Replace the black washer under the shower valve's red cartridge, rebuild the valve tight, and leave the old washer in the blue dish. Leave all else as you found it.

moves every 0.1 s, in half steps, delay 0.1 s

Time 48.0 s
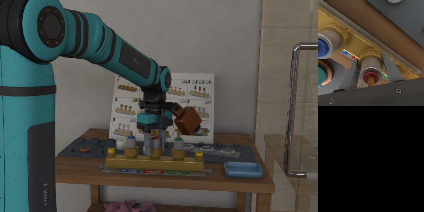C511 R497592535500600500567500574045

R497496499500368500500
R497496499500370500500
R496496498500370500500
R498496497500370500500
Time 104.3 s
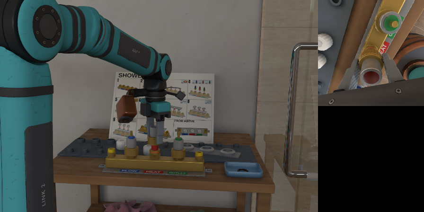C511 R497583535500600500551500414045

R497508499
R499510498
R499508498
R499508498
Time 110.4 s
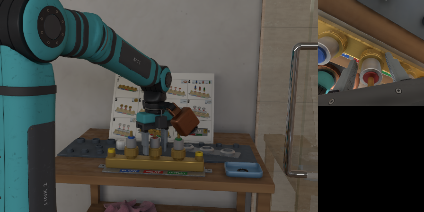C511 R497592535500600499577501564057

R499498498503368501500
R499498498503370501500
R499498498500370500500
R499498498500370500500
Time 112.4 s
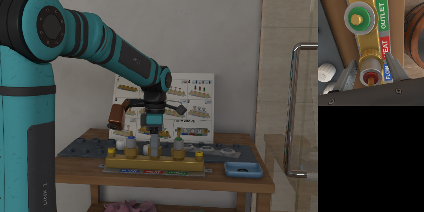C511 R497592535500600500506500400057

R499496498500442500500
hold
hold
hold
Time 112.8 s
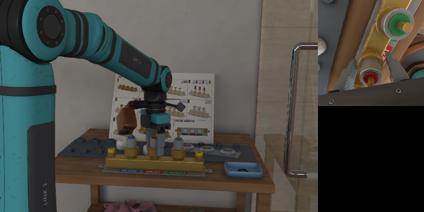C511 R497592535500600500550501414057

R498498497500500500475
hold
hold
hold
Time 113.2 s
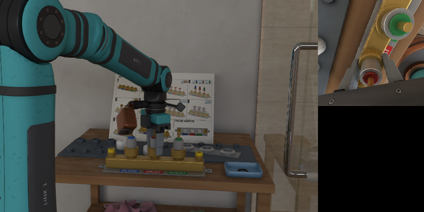C511 R497592535500600500550500414044

R499498498500508500500
R499498498499536498500
R499498498499572498500
R499498498499602498500
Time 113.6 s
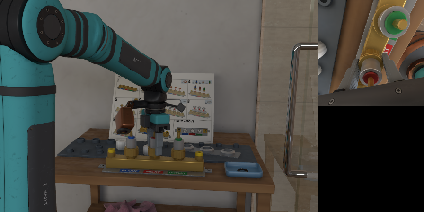C511 R497592535500600500539500408044

R499498498500620500500
R499498498500628500500
R499498498500630500500
R499498498500630500500
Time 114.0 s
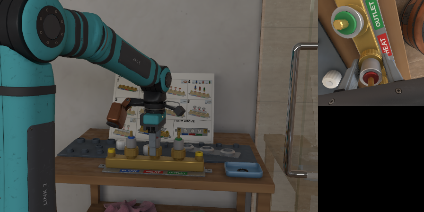C511 R497592535500600500467500406044

R499498498500630500500
R499498498500630500500
R499498498498632501500
R499498498498632501500
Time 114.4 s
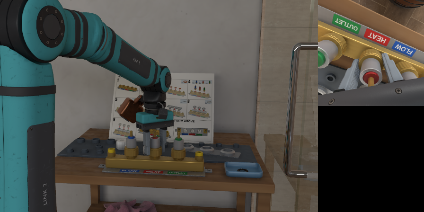C511 R497592535500600500409500459044

R499498498500630500500
R499498498500630500500
R499498498500630500500
R499498498500632500500
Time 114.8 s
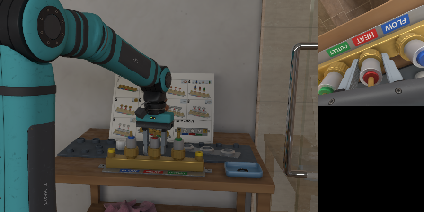C511 R497592535500600500408500539044

R499498498500630500500
R499498498500630500500
R499496498500630500500
R499496498500632500500
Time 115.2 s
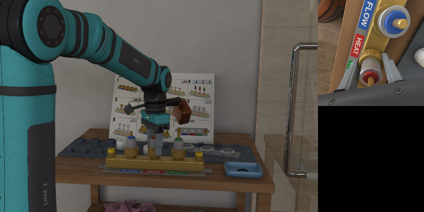C511 R497592535500600500465500594044

R499496498500632500500
R499496498500630500500
R499496498500630500500
R499496498500630500500
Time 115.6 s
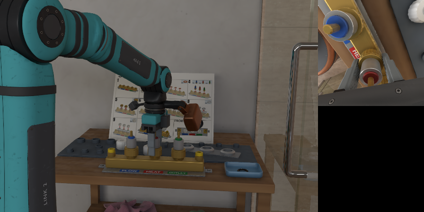C511 R497592535500600500544500590044

R499496498500630500500
R499496498500624500500
R499496498498586501500
R499496498498542501500
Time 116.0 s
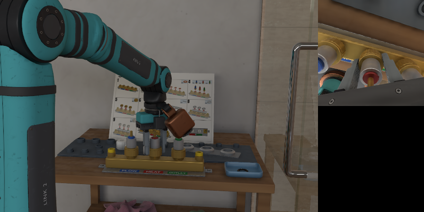C511 R497592535500600500595500532044

hold
hold
hold
R499496498500500500514
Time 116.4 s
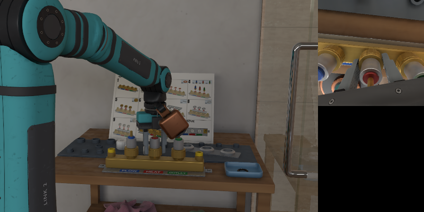C511 R497592535500600500598500522044

hold
hold
hold
R498498497500482500500
R498498497500450500500
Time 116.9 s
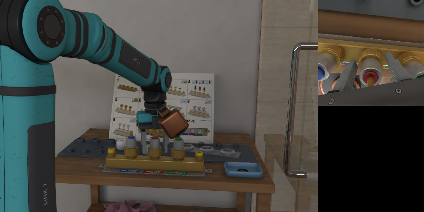C511 R497592535500600500598500522058

R499498498500414500500
R499498498500390500500
R499498498500376500500
R498496497500370500500
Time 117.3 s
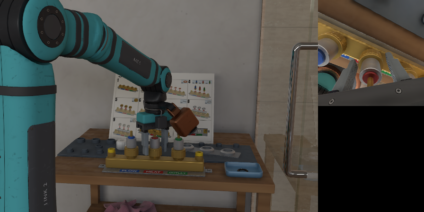C511 R497592535500600500579500561058

R499496498500368500500
R499498498502370499500
R499498498503370501500
R498498497503370501500
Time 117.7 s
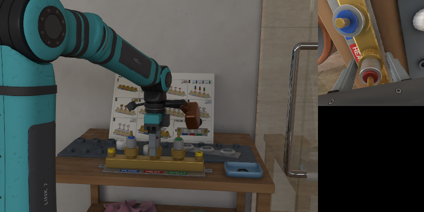C511 R497592535500600499510501600058

R499496498500370500500
R499498498500370500500
R499498498500370500500
R499498498501370502500
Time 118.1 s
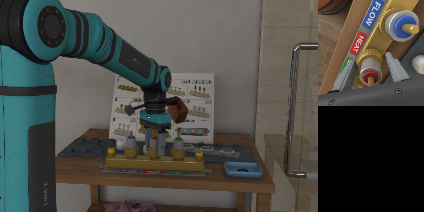C511 R497592535500600499434501576058

R499496498501370502500
R499496498501370502500
R499498498501368502500
R498498497501368502500
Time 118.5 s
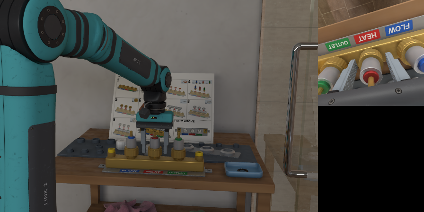C511 R497592535500600499400500504058

R499498498500370500500
R499496498500370500500
R499496498500370500500
R499498498501370502500
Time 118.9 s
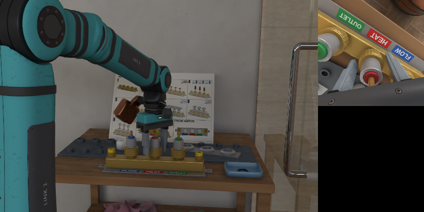C511 R497592535500600500429500430058

R499498498501370502500
R499498498500370500500
R499498498500370500500
R497498499500390500500
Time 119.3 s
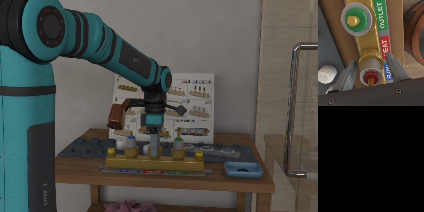C511 R497592535500600500502500400058

R497498499500432500500
hold
hold
hold
